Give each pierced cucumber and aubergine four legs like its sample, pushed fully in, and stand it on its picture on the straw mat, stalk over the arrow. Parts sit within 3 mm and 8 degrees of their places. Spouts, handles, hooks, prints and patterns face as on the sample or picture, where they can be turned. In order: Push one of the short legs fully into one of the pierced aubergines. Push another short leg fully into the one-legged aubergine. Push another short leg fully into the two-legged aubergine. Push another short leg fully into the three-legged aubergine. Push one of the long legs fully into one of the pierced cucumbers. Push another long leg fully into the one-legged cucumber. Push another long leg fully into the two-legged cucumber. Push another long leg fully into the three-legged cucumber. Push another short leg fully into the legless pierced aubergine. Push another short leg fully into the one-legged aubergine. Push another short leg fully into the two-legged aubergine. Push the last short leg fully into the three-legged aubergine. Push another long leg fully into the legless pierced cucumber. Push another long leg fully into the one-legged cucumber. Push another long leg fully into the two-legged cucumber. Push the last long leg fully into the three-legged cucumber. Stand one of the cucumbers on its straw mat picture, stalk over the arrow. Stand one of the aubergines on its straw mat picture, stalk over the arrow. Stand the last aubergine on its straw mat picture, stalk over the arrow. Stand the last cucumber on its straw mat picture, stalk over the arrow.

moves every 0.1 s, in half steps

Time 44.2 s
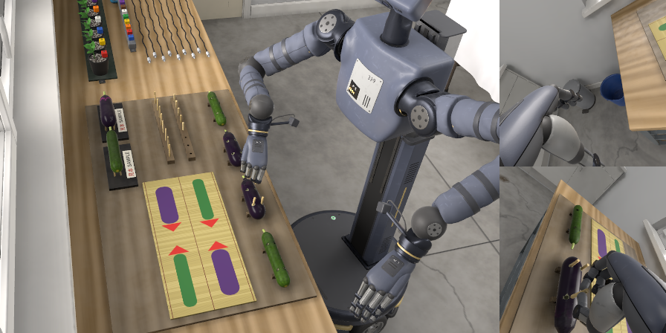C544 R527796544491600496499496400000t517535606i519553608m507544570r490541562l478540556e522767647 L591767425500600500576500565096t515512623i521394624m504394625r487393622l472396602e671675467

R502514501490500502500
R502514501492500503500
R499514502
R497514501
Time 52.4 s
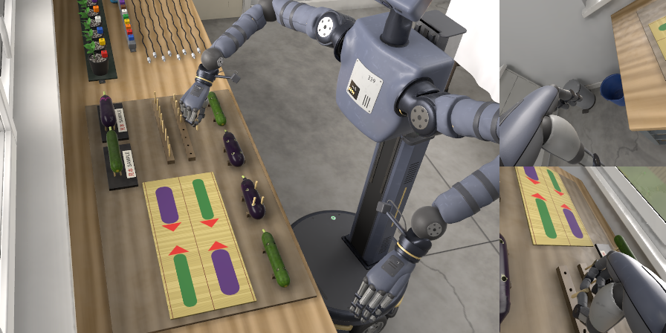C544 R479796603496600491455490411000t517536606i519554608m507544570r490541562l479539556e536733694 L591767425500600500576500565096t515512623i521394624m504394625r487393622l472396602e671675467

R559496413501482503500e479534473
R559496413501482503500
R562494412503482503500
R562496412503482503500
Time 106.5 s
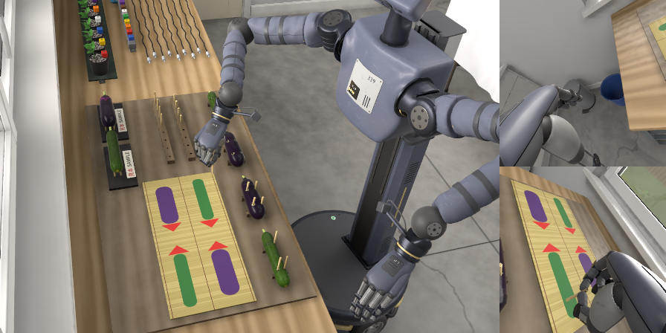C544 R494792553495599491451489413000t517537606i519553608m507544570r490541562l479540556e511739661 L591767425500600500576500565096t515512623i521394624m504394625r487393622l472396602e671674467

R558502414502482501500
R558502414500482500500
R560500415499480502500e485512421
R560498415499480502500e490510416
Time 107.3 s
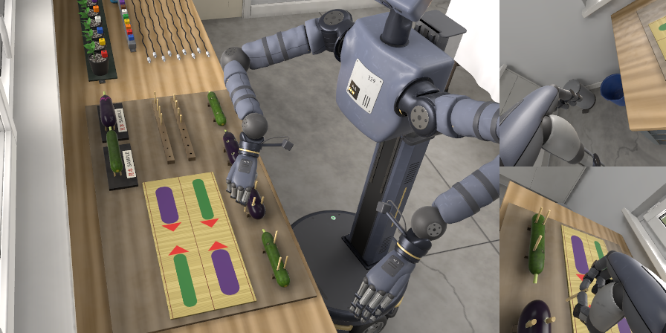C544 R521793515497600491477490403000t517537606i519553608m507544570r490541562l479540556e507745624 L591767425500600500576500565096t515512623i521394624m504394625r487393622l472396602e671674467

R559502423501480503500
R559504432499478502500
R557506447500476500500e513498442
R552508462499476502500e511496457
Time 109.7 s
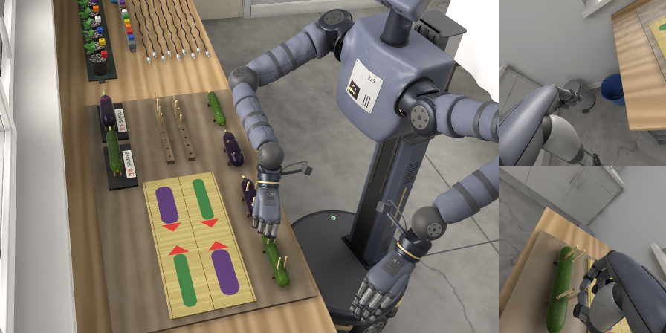C544 R536798493496599490503490401000t517537606i519553608m507544570r490541562l479540556e514746599 L591767425500600500576500565096t515512623i521394624m504394625r487393622l472396602e671674467

R500500500
hold
Rt502505498i501496498
Rt502512494i502490494m500500499
R500502500t503519488i504483488m500500498r500501498l500500498
R500504500t504523484i505480483m500500497r500500497
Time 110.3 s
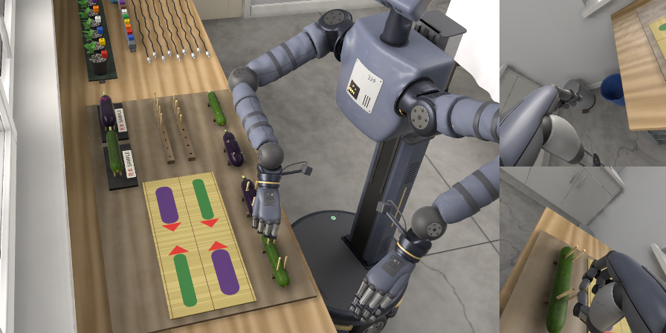C544 R536798493496599490503490401000t518538606i519553608m507544569r490541561l479540556e514747599 L591767425500600500576500565096t515512623i521394624m504394625r487393622l472396602e671674467

R499508502m500500497r500500497l500501498
R499510502t504522485i505480484m500500497r500501497l501501498
R499512502t503518489i504483488m500500497r500501497l501501498
R500514500t503520487i504481486m500500497l500501498
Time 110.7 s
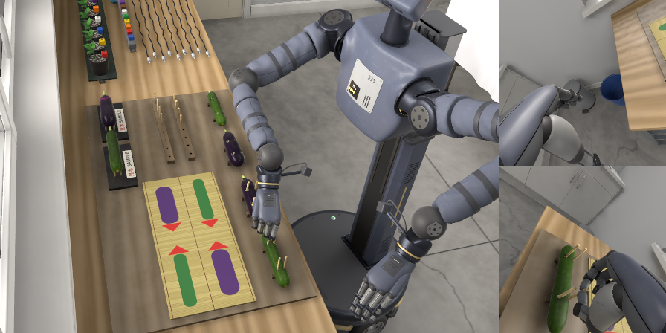C544 R536800493496599489503490401000t518538606i519553608m507544565r490542558l479541553e515747599 L591767425500600500576500565096t515512623i521394624m504394625r487393622l472396602e671674467

R500514500t503522485i505480484m500501498r500501498
R499516502t503523484i505479483
R498520504t504523484l500500499
R498522504
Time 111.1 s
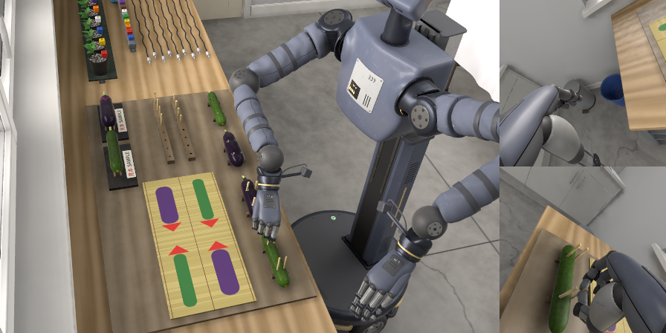C544 R537801493496599489503489401000t518538606i519553608m507545563r490543556l478542551e515748599 L591767425500600500576500565096t515512623i521394624m504394625r487393622l472396602e671674467

R497526503
R497528503
R499522502
hold
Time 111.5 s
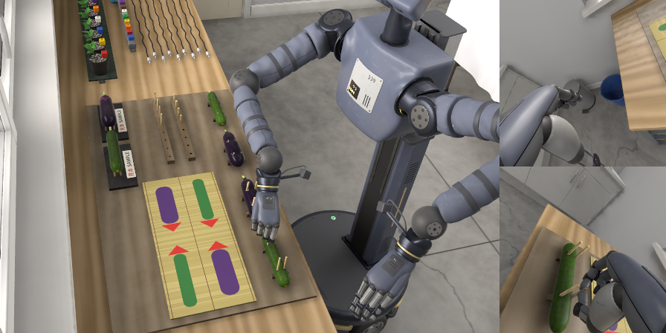C544 R536802493496599489503489401000t518538606i519553608m507545563r490543556l478542551e515749599 L591767425500600500576500565096t515512623i521394624m504394625r487393622l472396602e671674467

hold
R501516503t501512493i502488492
R499512502t499500500i500499500
R499508502500500500500t500498500i500501500
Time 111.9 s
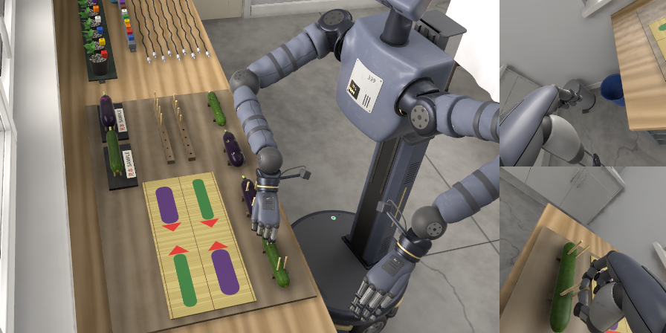C544 R536803493496599489503489401000t517538605i519553608m507545563r490543556l478542551e515749599 L591767425500600500576500565096t515512623i521394624m504394625r487393622l472396602e671674467

R500500500t500497500i499503500
R500492500t501496501i499504500
R500486500t501494501i499508500m500499503r500499502l500499501
R499480502t500496501i499506500m500499506r500497503l501497503
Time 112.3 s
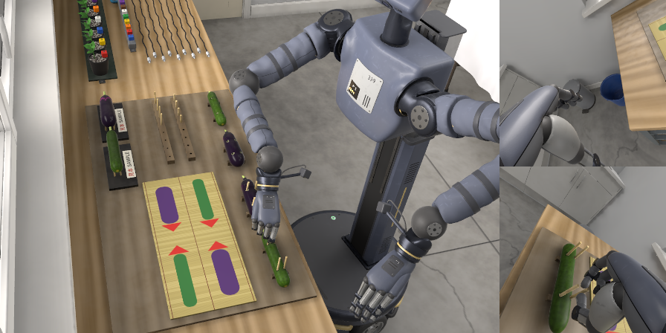C544 R536801493496599489503489401004t518532606i518560608m507544565r490542557l478541551e515749599 L591767425500600500576500565096t515512623i521394624m504394625r487393622l472396602e671674467

R496476505t500499500r500498506l500499504
R483474519500504500500m499500506r500499504l501499503e483480519
R466476535501506498500m499500505l501500506
R448484551499508497500m500500502r500500502
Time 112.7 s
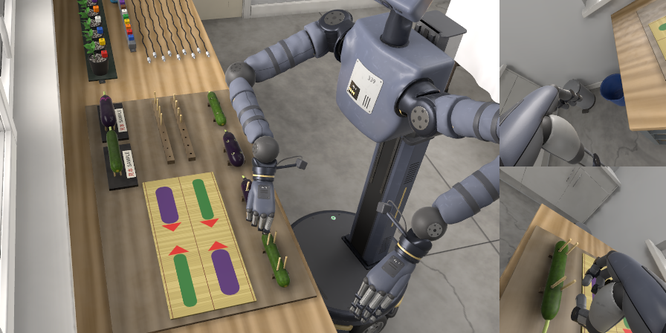C544 R531796498496599489500489401005t518532606i518562608m506544572r490540562l479539557e512745604 L591767425500600500576500565096t515512623i521394624m504394625r487393622l472396602e671674467

R434492563499512497500m500500502
R428498571501514498500m500500502r500500502
R428498573501514498500r500500502
R426498572501512498500r500500502e486484575
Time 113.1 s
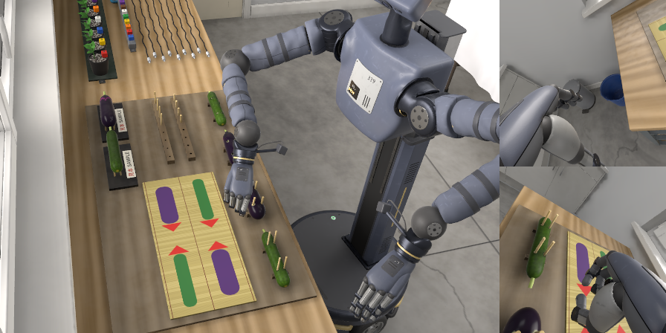C544 R515795513496599489489489401005t518532606i518562608m506543574r490540564l479539559e507744620 L591767425500600500576500565096t515512623i521394624m504394625r487393622l472396602e671674467

R426498572501512498500r500500502e489480574
R426498572500514496500e494482572
R428498573500514496500e497484569
R426498572501514498500
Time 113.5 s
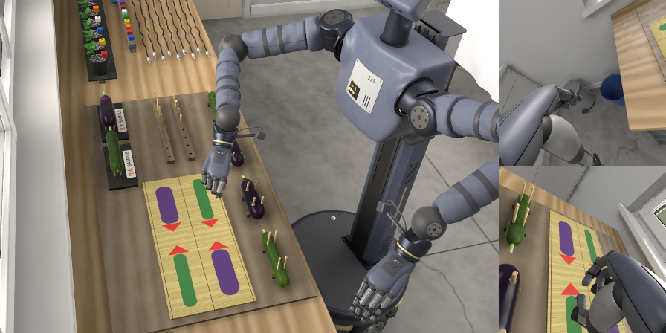C544 R499794529497599489479489403005t518532606i518562608m506543574r490540566l479540559e506740636 L591767425500600500576500565096t515512623i521394624m504394625r487393622l472396602e671674467

R426498572501514498500
R426498572501514498500
R426498572501512498500
R426498572501512498500
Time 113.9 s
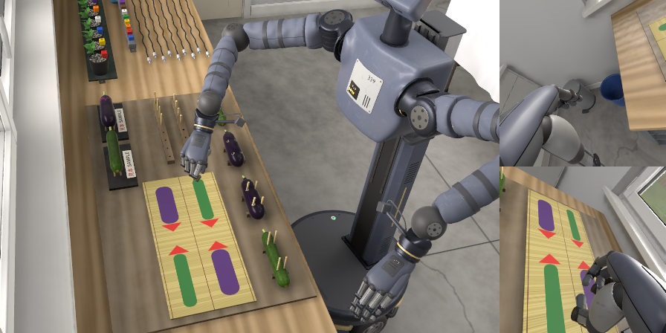C544 R485794543498599490471490405005t518532606i518562608m506543574r490540566l479540559e507737649 L591767425500600500576500565096t515512623i521394624m504394625r487393622l472396602e671674467

R426498572501514498500e508480545
R427498570499514497500
R427498570499514497500
R432498568501512498500
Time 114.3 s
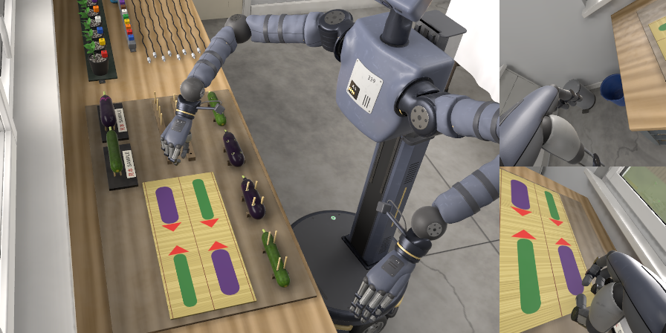C544 R467794560499599490460490409005t518532606i518562608m506543574r490540566l479540559e509734658 L591767425500600500576500565096t515512623i521394624m504394625r487393622l472396602e671674467

R437498562501512498500
R453498547501508498500
R469500530500506500500
R485500513
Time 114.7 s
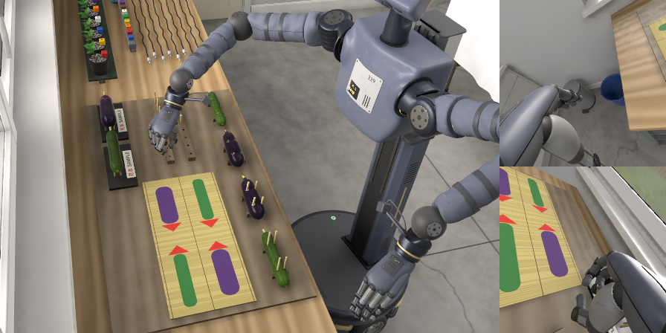C544 R458793569499599490454490412005t518532606i518562608m506543574r490540566l479540559e510734661 L591767425500600500576500565096t515512623i521394624m504394625r487393622l472396602e671674467

R496500505
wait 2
B500500499
B500500491
B500500475
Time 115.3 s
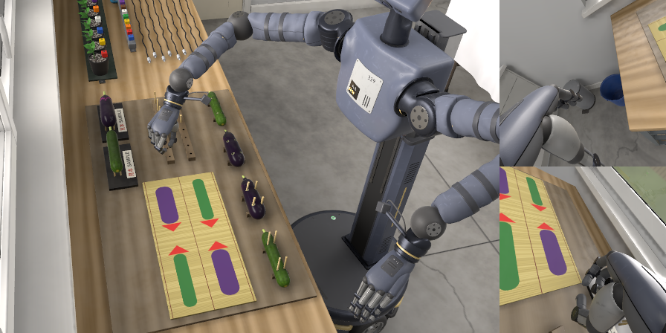C544 R457793570499599490454490412005t518532606i518562608m506543574r490540566l479540559e511734662 L590767425500600500576500565096t515512623i521394624m504394625r487393622l472396602e670674467

L497500501 B500500458
R499502506 B500500445
L496498505 B500500437
B500500433
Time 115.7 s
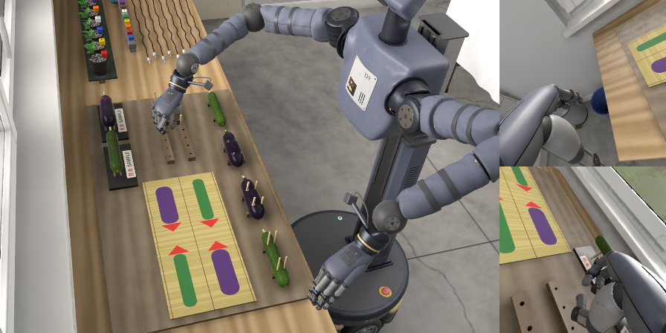C544 R457793597497599490441491420005t518532606i518562608m506543574r490540566l479540559e524734679 L565767433500600500585500552096t515512623i521394624m504394625r487393622l472396602e651675461

B500500435
B500500443
B500500455
L501500498 B500500470
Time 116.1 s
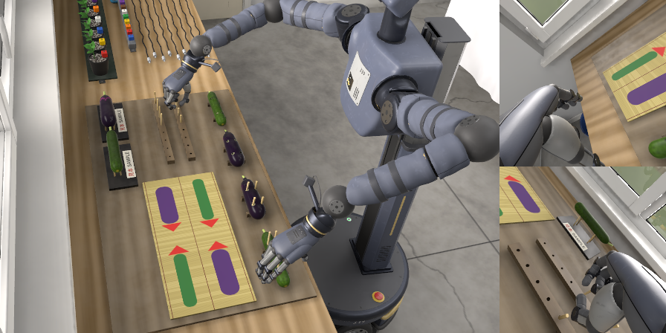C544 R461793626495599491428490432005t518532606i518562608m506543574r490540566l479540559e541734696 L539767446500600500593500537096t515512623i521394624m504394625r487393622l472396602e628675459

R499498497 L503500497 B500500486
R500498496 L504500495
hold
hold
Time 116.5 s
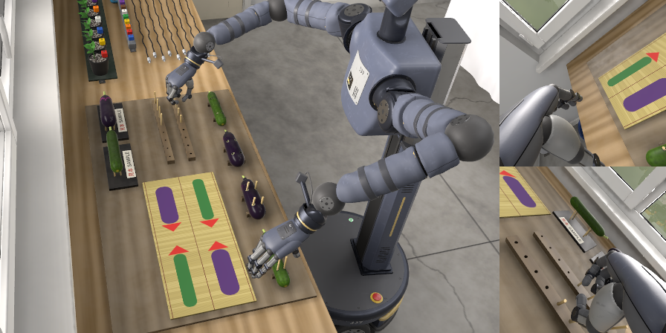C544 R462793630495599491426490434005t518532606i518562608m506543574r490540566l479540559e544734698 L536767448500600500594500534096t515512623i521394624m504394625r487393622l472396602e625674459

hold
hold
R500508500
R500514500
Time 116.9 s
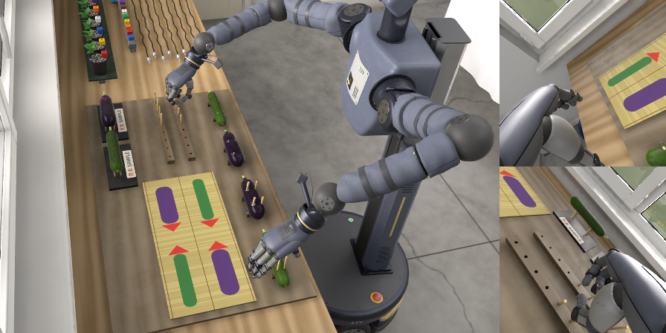C544 R462794630495599491426490433005t518532606i518562608m506543574r490540566l479540559e544734698 L536767448500600500594500534096t515512623i521394624m504394625r487393622l472396602e625674459

R500520500
R500522500
R500522500
R500518500
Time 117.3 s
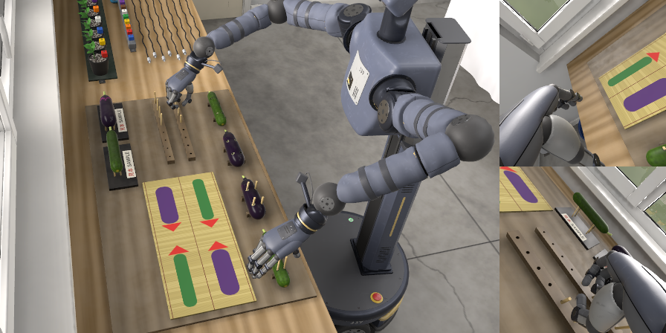C544 R461798630495599491426490433005t518532606i518562608m506543574r490540566l479540559e544736697 L536767448500600500594500534096t515512623i521394624m504394625r487393622l472396602e626674459

R501510498
hold
R500500500
hold
hold
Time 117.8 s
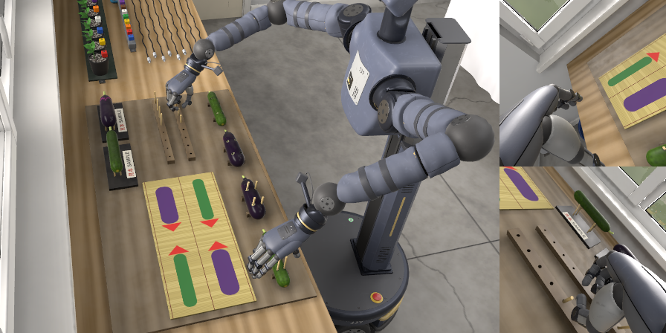C544 R461800630495599491426490433005t518532606i518562608m506543574r490540566l479540559e544737696 L536767448500600500594500534096t515512623i521394624m504394625r487393622l472396602e626674459

R500508500
R500518500498500499500
R499530502
R501536503497500501500
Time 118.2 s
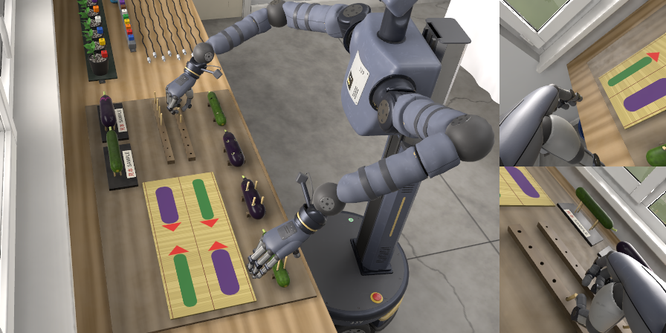C544 R461805630496599490426490433005t518532606i518562608m506543574r490540566l479540559e544739696 L536767448500600500594500534096t515512623i521394624m504394625r487393622l472396602e625674459

R502538501
R500532500
R498522499
R500514500
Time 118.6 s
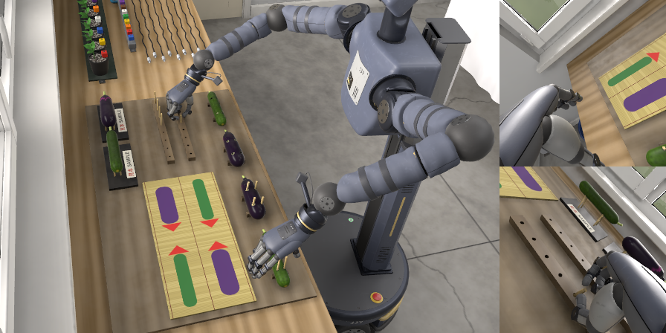C544 R461811630495599489426489433005t518532606i518562608m506543574r490540566l479540559e544742694 L536767448500600500594500534096t515512623i521394624m504394625r487393622l472396602e625674459

hold
hold
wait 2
Rt500504500i501495499
hold
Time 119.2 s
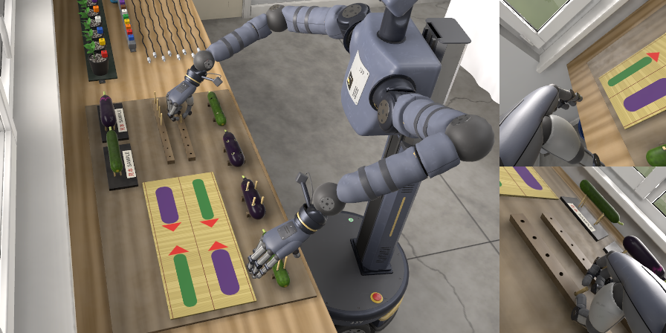C544 R461811630495599489426489434004t518533606i518561608m506543574r490540566l479540559e544742694 L536767448500600500594500534096t515512623i521394624m504394625r487393622l472396602e625674459

Ri501495500
Rt499502500i500495500
Ri500495500
Ri500495500
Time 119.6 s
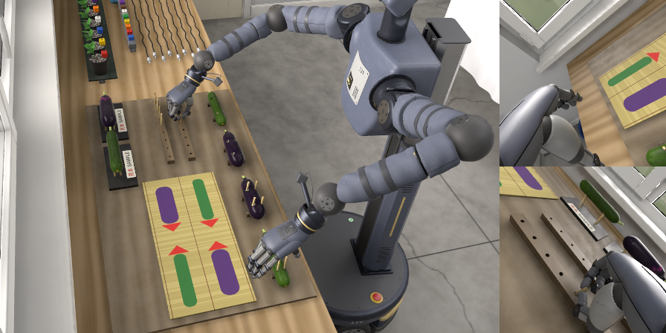C544 R461811630495599489426489434000t517536606i519555608m506543574r490540566l479540559e544742694 L536767448500600500594500534096t515512623i521394624m504394625r487393622l472396602e625674459

Rt500499499i500499499m500500499
Rt501499499m500500498r500500498l500500498
R500500500t501502499i501498499m500500497
Rr500500497l500500498
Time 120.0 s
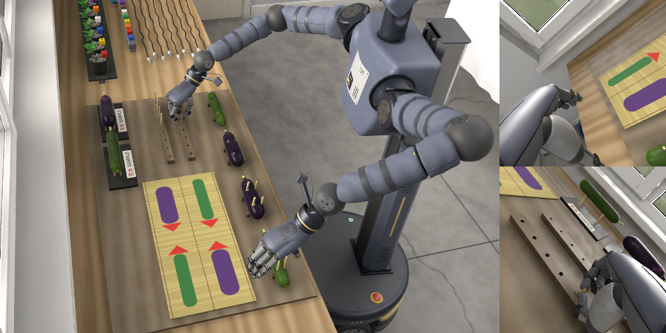C544 R461811630495599489426489434000t518535606i519554608m506544572r490540564l479540558e544742694 L536767448500600500594500534096t515512623i521394624m504394625r487393622l472396602e625674459

Ri500498500m500500498r500501498l500500498
hold
hold
R500494500
